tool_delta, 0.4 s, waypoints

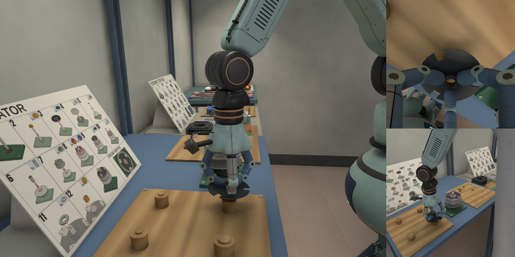R 66 290 538, 0 100 0, -1 0 100, 20, tips 0 -18 132, 16 9 132, -15 8 131. Base. Camera 342, -1 27 96, 100 4 0

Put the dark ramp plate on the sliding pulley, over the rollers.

R497613414500500496485t500505497i492496496m507496496
